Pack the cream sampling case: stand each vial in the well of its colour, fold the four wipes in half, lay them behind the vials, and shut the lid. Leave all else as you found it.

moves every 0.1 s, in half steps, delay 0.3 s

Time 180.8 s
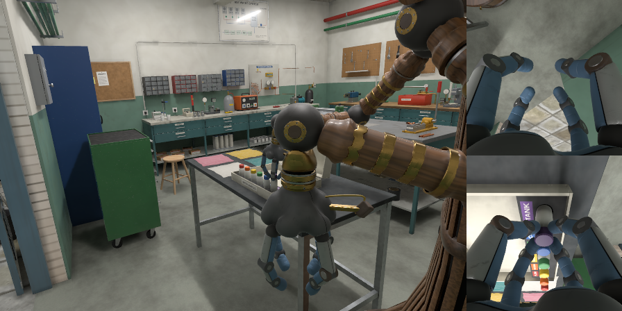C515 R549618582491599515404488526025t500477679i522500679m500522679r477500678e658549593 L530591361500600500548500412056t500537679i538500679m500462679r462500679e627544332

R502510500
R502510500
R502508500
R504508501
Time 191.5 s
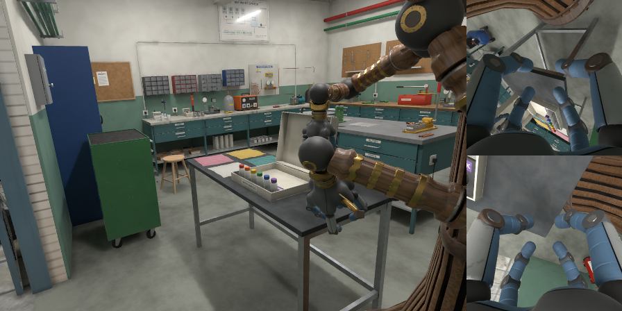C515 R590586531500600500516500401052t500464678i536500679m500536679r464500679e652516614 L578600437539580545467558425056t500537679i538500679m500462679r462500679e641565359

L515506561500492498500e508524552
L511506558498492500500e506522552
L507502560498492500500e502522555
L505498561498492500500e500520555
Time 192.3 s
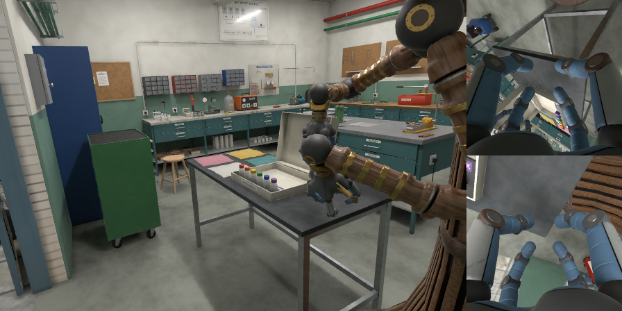C515 R590586531500600500516500401052t500464678i536500679m500536679r464500679e652516614 L585601466539577550472562427056t500537679i538500679m500462679r462500679e645575381

L489484559497490504500e486516554
L487482559497490506500e482514554
L483480556497490508500e480514552
L480476554497488508500e478512549
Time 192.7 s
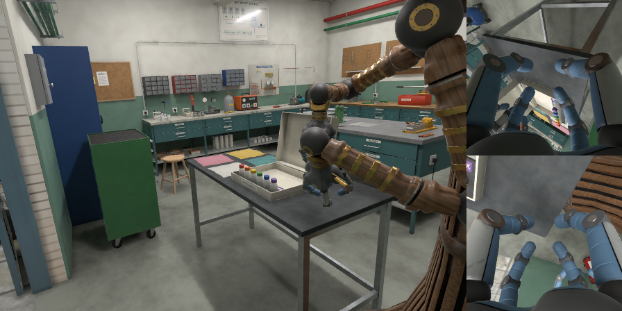C515 R590586531500600500516500401052t500464678i536500679m500536679r464500679e652516614 L584600480534579551476560423056t500537679i538500679m500462679r462500679e644579393

L478474551497488510500e476510549
L474472549499488510500e473510546
L471470546498488512500e469508544
L469468544498486512500e467508542
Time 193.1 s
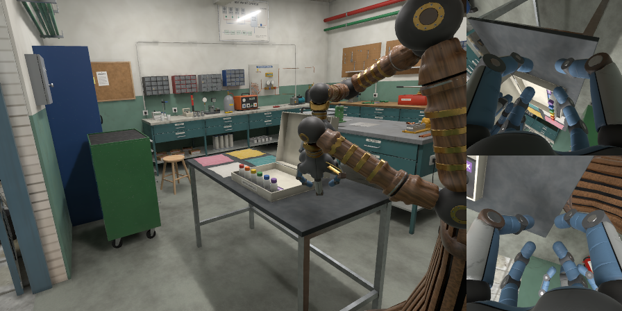C515 R590586532500600500516500401052t500464678i536500679m500536679r464500679e652516614 L580595494526582551480556420056t500537679i538500679m500462679r462500679e640581404

L468466540498486514500e466506539
L466466535496486514500e462506537
L467464531498484514500e461504533
L466464527498484516500e460502526
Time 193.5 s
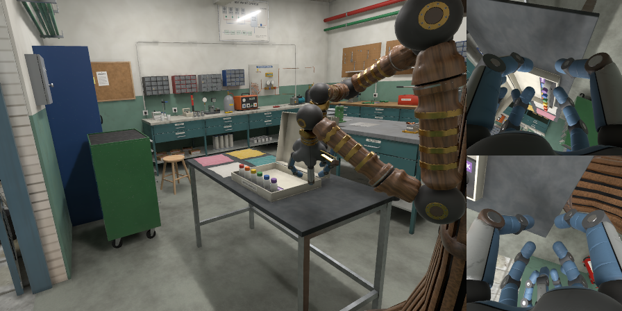C515 R590586532500600500516500401052t500464678i536500679m500536679r464500679e652516614 L573589505515585550483552417056t500537679i538500679m500462679r462500679e633583414

L464462523498484516500e458502524
L463462519497484518500e456500522
L461466514497482518500e455500517
L464466511497482518500e455500514
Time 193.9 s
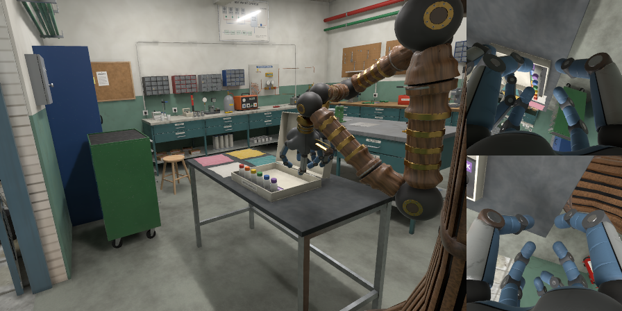C515 R590586532500600500516500401052t500464678i536500679m500536679r464500679e652516614 L565582512500588548487548413056t500537679i538500679m500462679r462500679e624584421

L465466507497484518500
L465466503499484520500
L466468499499482520500
L468468495497482520500e452496497
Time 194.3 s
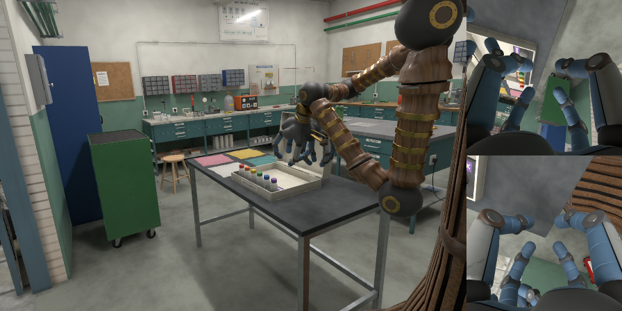C515 R590586532500600500516500401052t500464678i536500679m500536679r464500679e652516614 L556574516482588545493544410056t500537679i538500679m500462679r462500679e615585425

L469470491497482520500e445494490
L466472485497480522500e444494483
L468474481499480522500e446494480
L475476480499482522500e453494479
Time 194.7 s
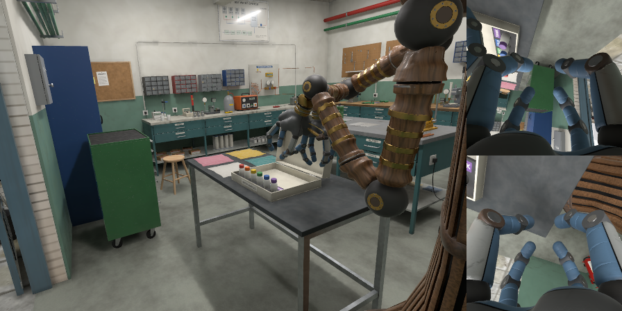C515 R590586532500600500516500401052t500464678i536500679m500536679r464500679e652516614 L548567517465585540498542409056t500537679i538500679m500462679r462500679e606584426

L477478480497488522500e449492476
L481482489495498519500e440488471
L486488500491512517500e432482466
L491494509488524512500e430480467
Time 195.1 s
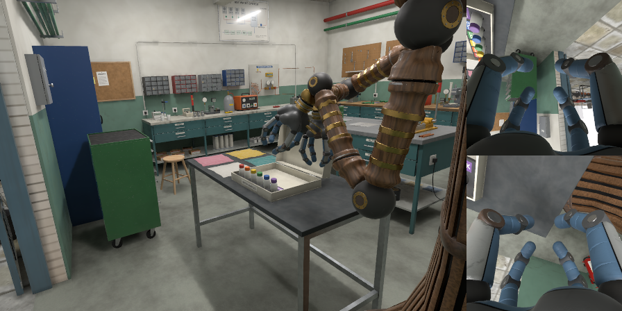C515 R590586532500600500516500401052t500464678i536500679m500536679r464500679e653516614 L540561513446578531505540409056t500537679i538500679m500462679r462500679e595583422

L496500514486532510500e430478469
L502502514485536508500e430474469
L504502513483536506500e433472474
L507504509483536506500e435468474
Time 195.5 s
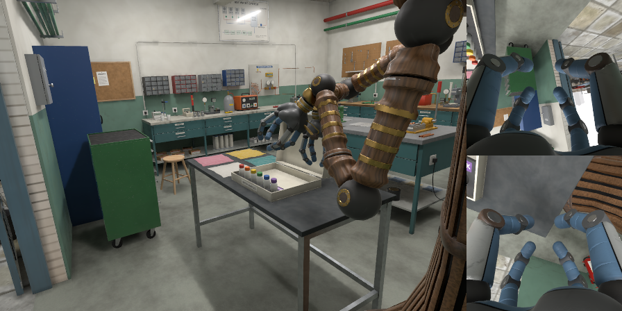C515 R590586531500600500516500401052t500464678i536500679m500536679r464500679e653516614 L536558513438572531493535406056t500537679i538500679m500462679r462500679e581579416

L507508507483534506500e437466472
L506508503483532504500e439464473
L506510499481532503500e441462475
L507510495481532503500e443462475
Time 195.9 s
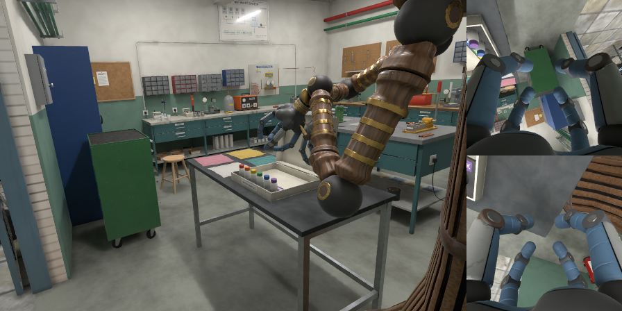C515 R590586531500600500516500401052t500464678i536500679m500536679r464500679e653516614 L537560517443573538466521408056t500537679i538500679m500462679r462500679e566573409

L507512493481532503500e447460476
L509514491482530501500e449458476
L508514487482528501500e451456478
L507512483482526501500e453456479
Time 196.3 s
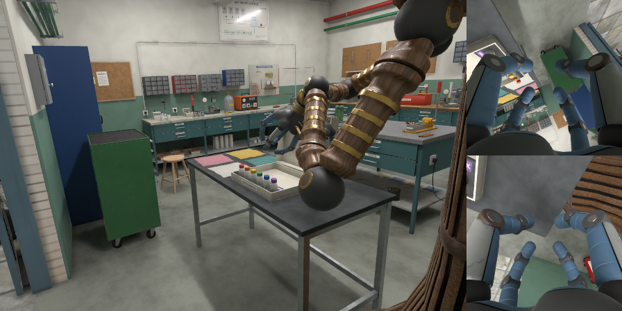C515 R590586531500600500516500401052t500464678i536500679m500536679r464500679e653516614 L538562517450576540445507417056t500537679i538500679m500462679r462500679e553565404

L507512481482526499500e455454479
L507514479480526499500e457452479
L506514477480524499500e458452482
L506514475482522499500e462452482
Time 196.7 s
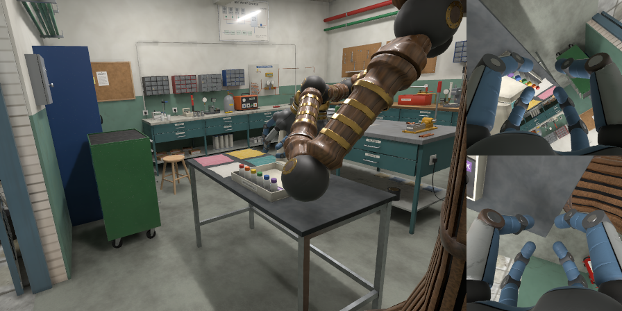C515 R590586531500600500516500401052t500464678i536500679m500536679r464500679e653516614 L540566514457581539428495431056t500537679i538500679m500462679r462500679e542555398

L504512472482522499500e464454482
L504512470482522497500e468452485
L504510470482520497500e468452487
L505510468482518497500e469452489
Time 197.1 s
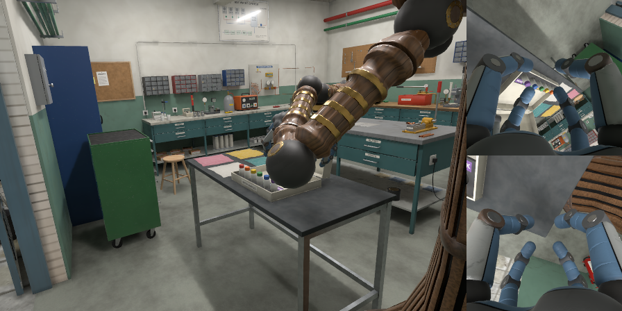C515 R590586531500600500516500401052t500464678i536500679m500536679r464500679e653516614 L541569509463587534416486447056t500537679i538500679m500462679r462500679e533545394

L505510468482516497500e471454490
L505508468482516495500e475454490
L504508470484514496500e475454490
L504510470486514496500e477452491
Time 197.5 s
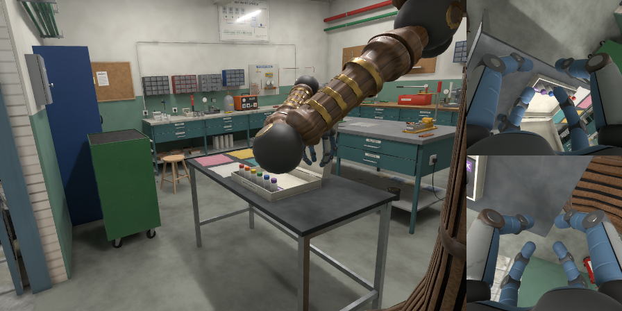C515 R590586531500600500516500401052t500464678i536500679m500536679r464500679e652516614 L542573502470592526409480465056t500537679i538500679m500462679r462500679e525532389

L508510473487512494500e479458493
L510510475487510492500e482462495
L511510477489508492500e482460495
L513512478491506493500e482458497
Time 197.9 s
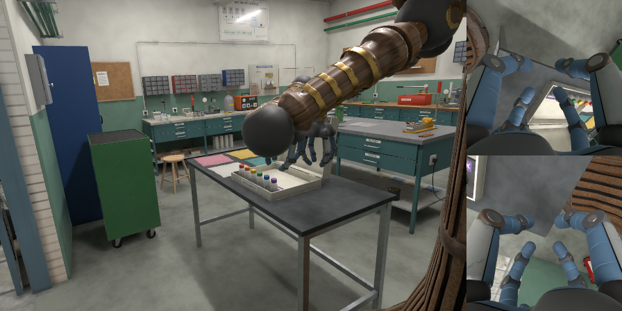C515 R590586531500600500516500401052t500464678i536500679m500536679r464500679e652516614 L543575495475595519405479477056t500537679i538500679m500462679r462500679e520522387

L513512480491504491500e484462498
L515512482493504491500e486464498
L515512484493502491500e486466500
L515512484493500491500e488470502
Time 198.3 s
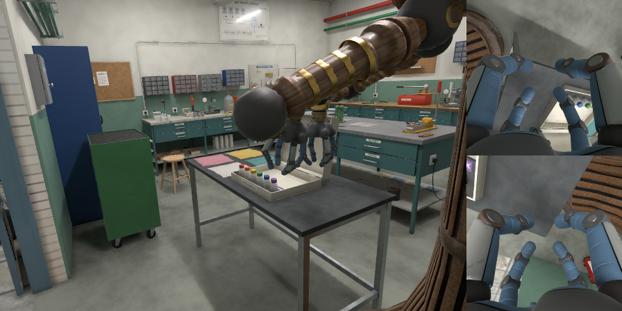C515 R589586531500600500516500401052t500464678i536500679m500536679r464500679e652516614 L545578490480597513403483484056t500537679i538500679m500462679r462500679e517515386

L512510486495500491500e490470500
L510510485495500491500e492472501
L512510486495500491500e491472503
L512508486495498493500e490472502
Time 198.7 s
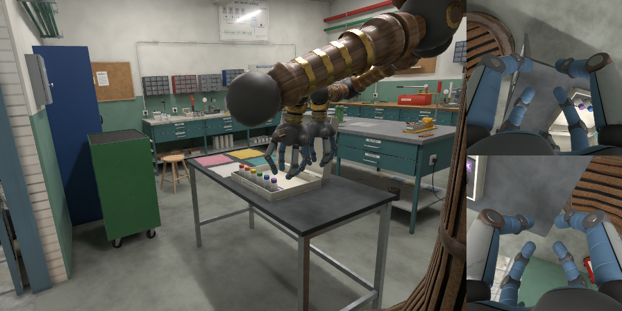C515 R589586531500600500516500401052t500464678i536500679m500536679r464500679e652516614 L548581486487599508402489486056t500537679i538500679m500462679r462500679e514508386

L510506487497498493500e493476503
L508506489497498493500e495480503
L508506489497498495500e494480501
L508504489497498495500e495482505
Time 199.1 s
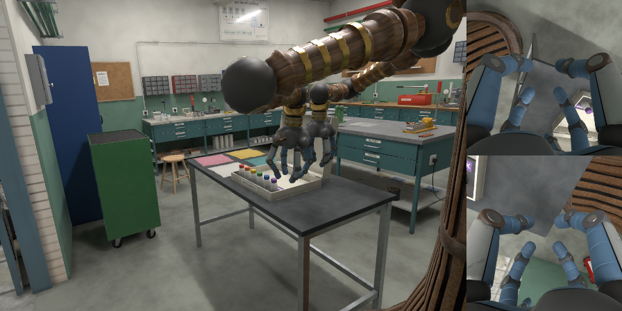C515 R589586531500600500516500401052t500464678i536500679m500536679r464500679e652516614 L550583483493600504401494486056t500537679i538500679m500462679r462500679e512502386

L505502491497498495500e496486501
L507502493e497490504
L505502493498500498500e498490502
L505502495498500498500e496488501
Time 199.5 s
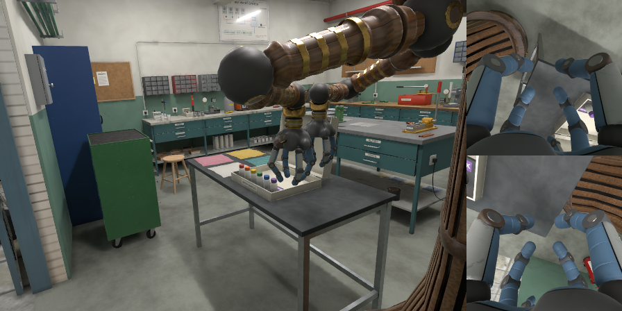C515 R589586531500600500516500401052t500464678i536500679m500536679r464500679e652516614 L551585480497600502401498484056t500537679i538500679m500462679r462500679e511496386

L503500496498498498500
L505500497
hold
hold
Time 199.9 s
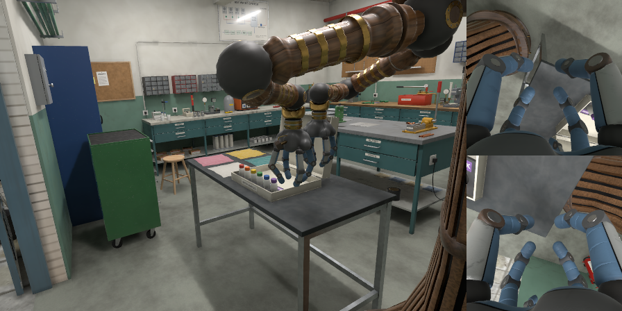C515 R589586531500600500516500401052t500464678i536500679m500536679r464500679e652516614 L552585479499600501401499484056t500537679i538500679m500462679r462500679e510495386

L502498500
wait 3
B500502498
B500506493
B500510487
